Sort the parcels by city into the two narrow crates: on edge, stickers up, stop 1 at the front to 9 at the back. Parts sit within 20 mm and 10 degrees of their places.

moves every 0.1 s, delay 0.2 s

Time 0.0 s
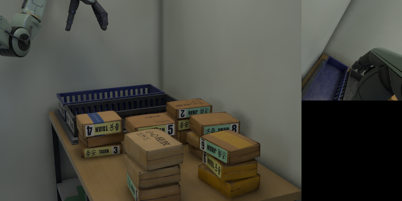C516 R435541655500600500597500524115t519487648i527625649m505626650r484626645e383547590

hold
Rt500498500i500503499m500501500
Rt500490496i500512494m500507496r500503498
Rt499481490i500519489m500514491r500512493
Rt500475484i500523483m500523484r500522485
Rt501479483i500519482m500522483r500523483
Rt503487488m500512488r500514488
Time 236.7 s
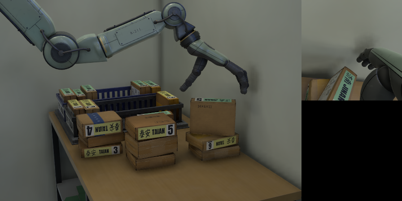C516 R546583552499599487598499482115t519465634i527647634m505647635r484648630e435546542

hold
hold
hold
hold
hold
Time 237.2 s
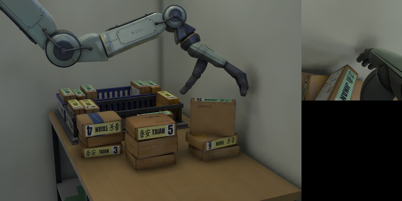C516 R546585552498599483598499483115t519465634i527647634m505647635r484648630e435546544

R500501500
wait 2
R500501500
R499503500
R499507500
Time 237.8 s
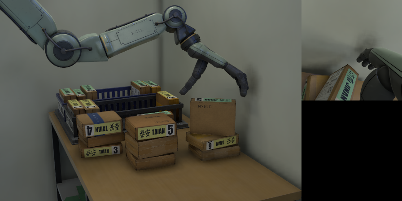C516 R546585552498599483599499483115t519465634i527647634m505647635r484648630e435546543

R500512500500499500500
R500516500t500499499i500500499m500501499r500501500
R499514499
R499509500500499500500
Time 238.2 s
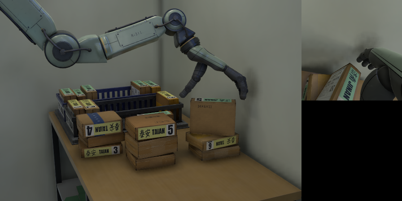C516 R546589552498599483599499484115t519464634i527647634m505647635r484648630e434547543

R500504500
hold
hold
Rt500502502i500500501m500498502r500497502
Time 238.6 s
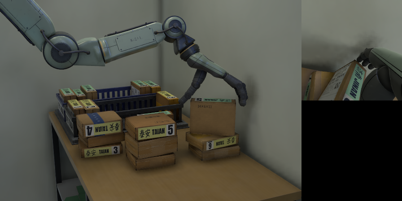C516 R546593552498598483599499485115t519463633i527647633m505648634r484649630e434547543

Rt501506504i500496504m500495504r500494505
Rm500495504r500494505
Ri500494504m500495504r500494504
Ri500495504m500495504r500494504
Ri500495504m500495504r500494504
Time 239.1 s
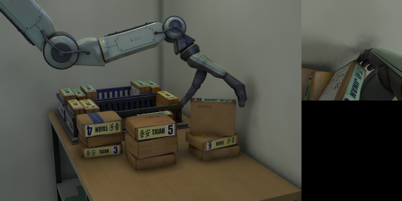C516 R546592552498599483599499485115t520468636i527644637m505643638r484643635e434547543

Rt499501500i500496503m500495503r500495503
Rt499503502i501500500m500495504r500495503
Rt500504503m500495503r500496503
Rt500505503i500501499m500500499r500496503
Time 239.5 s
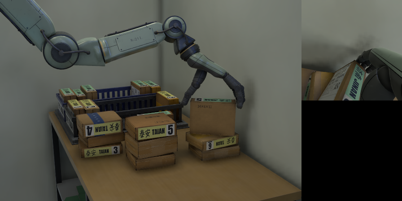C516 R546592552498599483599499485115t520471638i527639641m505637643r484636640e434547543

Rt500505503m500501499r500496503
Rt500505503r500495503
Rt500502500i500499500m500499500r500502499
Rt501505501i500496502m500496501
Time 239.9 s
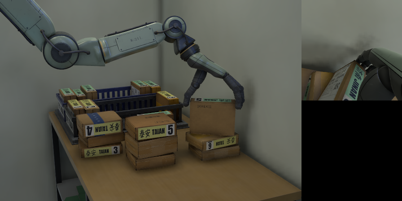C516 R546593552498599483599499485115t519476642i527641639m505638643r484631644e434547543

Rt500511503i500492503m500494501
Rt500515505i500491504m500493502r500501499
Rt500514504r500499500
Rt500514504i500492503m500493502r500496501
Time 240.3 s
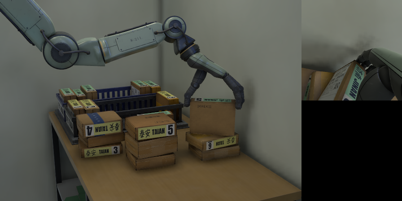C516 R546592552498599483599499485115t519480642i527637641m505636644r484633642e433547543

Rr500497501
Rm500492502
Ri500493503
R500499500
R500494500
R501487498500501500500
R504480487500503500500
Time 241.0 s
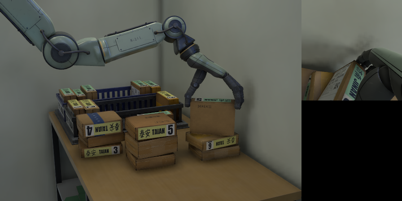C516 R546592552498599483599499485115t520481643i527637641m505635644r484631643e434547543

R507477474500505500500
R511485458500508500500
R514497445500511500500
R516513441500512500500
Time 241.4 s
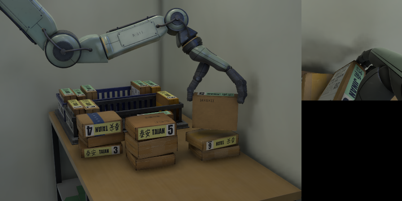C516 R549584541497599483597499477115t520481643i527637641m505635644r484631643e438545540

R515526445499511500500t498512503r500499500
R510537460499508500500
R506543477500505499500
R502540491
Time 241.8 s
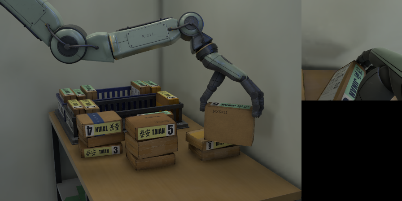C516 R556595518493598484592500462115t520481643i527637641m505635644r484630643e444540532

R500531498499501499500
R500518501
R500508502
R499503502
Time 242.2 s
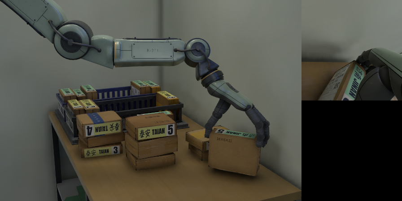C516 R557609515493598484591500459115t520481643i527637641m505635644r484630643e446537531

hold
hold
hold
Rt499508502i500495502m500494501
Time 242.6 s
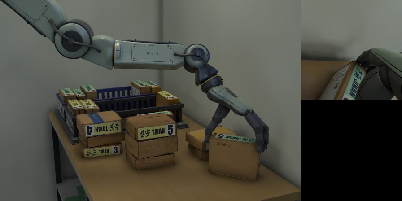C516 R556610516494598484591499459115t519481643i527637641m505635644r483630643e446538531

R500499500t500503501i500498501m500498501
Rt500499500i500501500m500501500
R501498500i500500499m500501499r500501499
Rt499499499i500500499r500502499
R500497500t497500499i500500499m500500499r500502499
Rt502497498i500503498m500502498r500504498
Rt502492496i500508494m500507494r500509494
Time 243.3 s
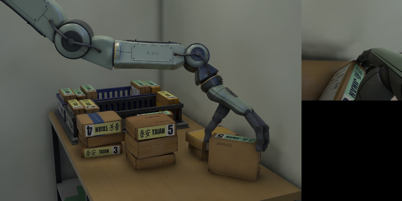C516 R557610516493598484591499459115t519479642i527639639m505638643r483631642e446538531

Rt502488493i500509493m500509492r500512492
Rt498492495i500505496m500506495
Rt499496498i500501500m500502499r500506496
R500495500i500499502
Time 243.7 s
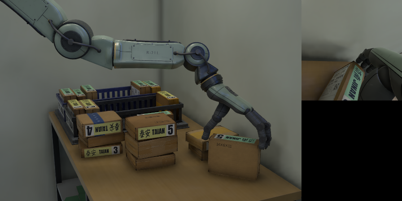C516 R557609516494598484591499459115t521469637i528647633m505645636r483642635e446538531

R499487500i500498502
R496478501501498500500i500498502
R492470503502497499500
R487468504502496499500
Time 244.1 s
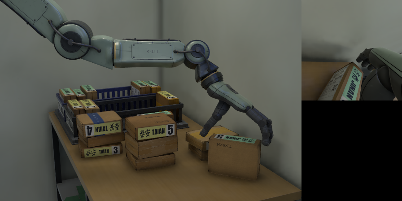C516 R556604516494599484592499460115t520467636i527646635m505646636r483646632e444540531

R480475505503493499500
R475482507504490499500
R472485508505489499500t500500499i500499500
R466488510507487499500t500501500i500498501m500499500r501499501
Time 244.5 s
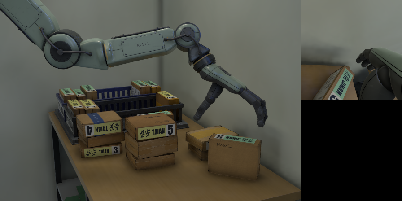C516 R549593518497599487595498468115t520467636i527645636m505646636r483646632e434548529

R458494512508484499500t500504502i500497502m500498501
R451498514509482499500t500501500i500501500m500499500r500498501
R445500516511480500500t500504502i500499500m500499500r500499501
R442502517512478501500t500499499m500499501
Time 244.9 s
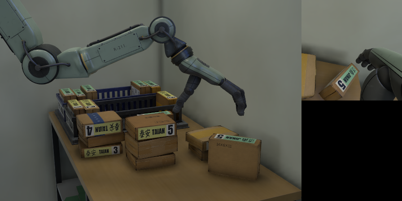C516 R533588523502600497599498490115t520469637i527643637m505644637r484645633e417558527

R442506517512477502500i500499501m500499502
R448510515511479503500
R462512511509485503500
R477511507506491502500
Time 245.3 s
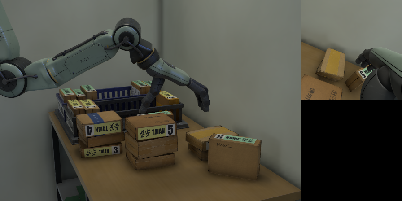C516 R508590531500599514597497523115t520471637i527643637m505644638r484644634e399564525

R490507504503496502500
hold
hold
hold
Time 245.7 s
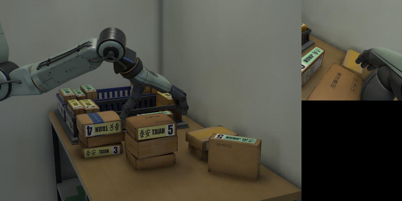C516 R499593534495598520594498534115t520471637i527643638m505643639r484644634e395565525

R499504500
R499509501
R499515503
R499518504500501500500
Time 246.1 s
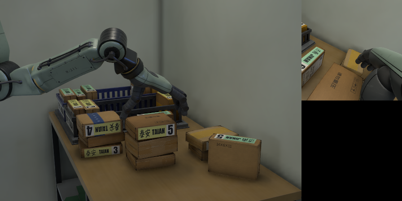C516 R499595534495598520594498534115t520471637i527643638m505643639r484644634e394565525

R499515503
R499510502
R500505501
hold
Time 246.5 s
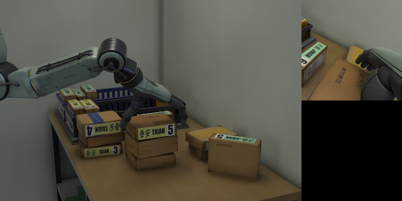C516 R498601535495598520594498533115t520471637i527643638m505643639r484644634e392566525

hold
Rt500502501i500498501m500498501r500498502
Rt500505504i500495504m500495504r500494504
Rm500495504r500494504
Rt500503502i500495504m500495504r500494504
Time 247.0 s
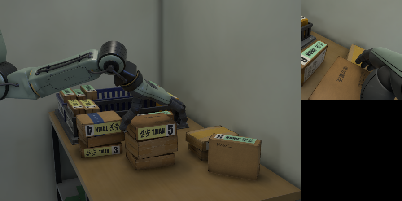C516 R498602535495598520594498533115t520472639i527641639m505641640r484642636e392566525

Ri500494504m500494504r500495503
Ri500494504m500494504r500495503
Rt500502501i500494503m500494503r500495503
Rt500503502i500499500m500494503r500496503
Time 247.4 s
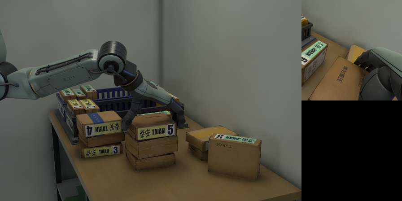C516 R498602535495598520594498533115t520476641i527635644m505635645r484635640e392566525

Rt500504502m500495503r500496503
Rt500504502m500495502r500495503
Rt500501500m500499500r500495502
Rt500505502i500496502m500498500
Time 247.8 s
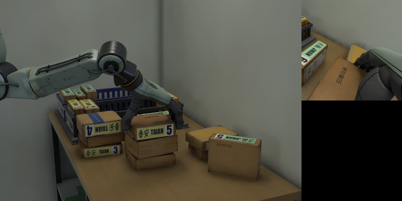C516 R498602535495598520594498533115t520479643i527633644m505629649r484630644e392566525

Rt499511503i500493503m500496500
Rt499515504i500491503m500494501
Rr500497501
R500500500t498510502m500493501r500496501
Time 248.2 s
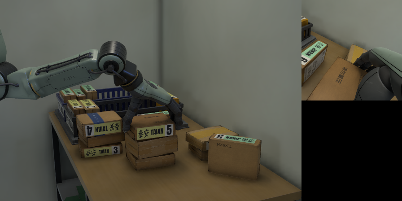C516 R498602535495598520594498533115t521482644i527631646m505629648r484628644e392566525

hold
Rr500495501
Rt497508501m500492501
R500499500
R500494500
R500485500
R501471500
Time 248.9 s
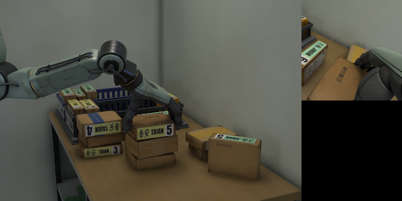C516 R498601535494598520594499533115t521485645i527630645m505629648r484628644e392566525

R502460501499499500500
R505454503496494499500t496507501i500492503m501492501r501496501
R510452505493489497500
R516453507488483495500
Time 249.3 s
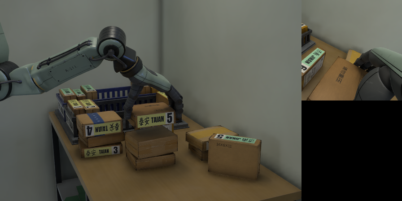C516 R499585535495598517593498536115t521485645i527630646m505629648r484629644e398564524

R520456509485478493500
R521467511485476490500
R520479511485475488500
R519490509486475487500
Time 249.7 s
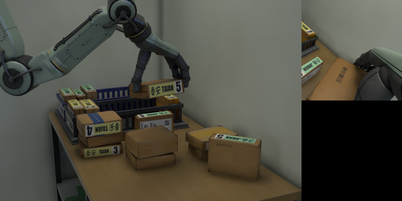C516 R508567538505600496577498563115t520485645i527631646m505629648r484629644e414559525

R519497508488476486500
R518501508490476484500
R518501508491475483500
R518502507493475482500t496506500r500495501
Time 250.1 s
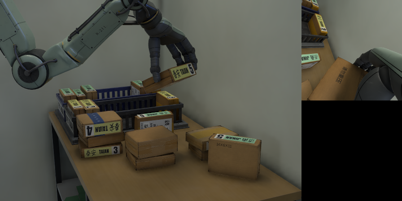C516 R517564542531594484548499588115t520485645i527631646m505629648r484629644e418557526

R519502506495476481500
R519502505496476481500
R519502504497476481500
R519502503499476481500
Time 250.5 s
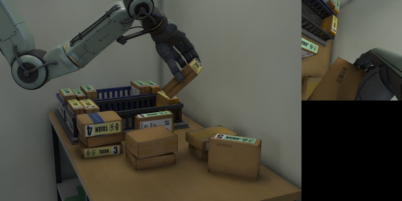C516 R527565546560580494511499599115t519484644i527630646m505628648r484628644e418557525

R519502503501476481500
R520502503503476481500
R520503503505477482500
R518505502505480485500
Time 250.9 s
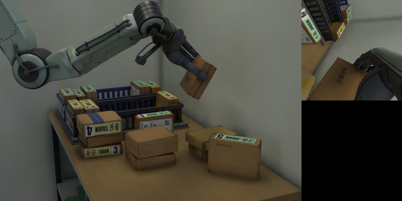C516 R536565549578559522474499596115t519484644i527630646m505628648r484628644e423555521

R515507501504483488500
R513508502504485489500
R511509502504488491500t498507502
R509511501504491494500
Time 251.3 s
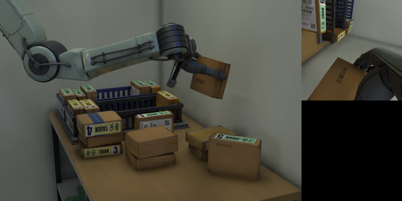C516 R543567551578542546450499587115t519484644i527630646m505628648r484628644e433547516

R505508501502494496500
hold
hold
hold
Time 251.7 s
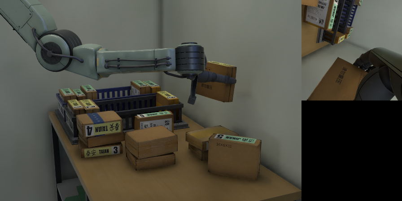C516 R546570552575532557440500580115t520483645i527629646m505628648r484628644e439542514

R500500500
R500501500
R500506500e500505500
R500513500e500514500
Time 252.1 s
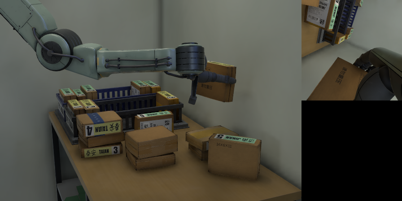C516 R546570552575533557440500580115t520483645i527629646m505628648r484628644e439543514

R500520500t498507501i499494501e500520500
R500524500e500521500
R500525500e500520500
R500521500e500520500
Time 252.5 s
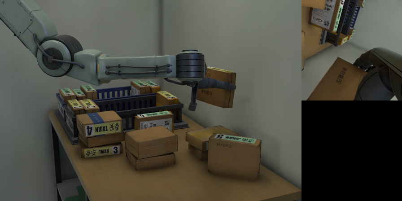C516 R546577552575533557440500580115t520484645i527629646m505628648r484628644e439550514

R500519500e500520500
R500519500e500520500
R499519500e499521500
R500515500e499521500
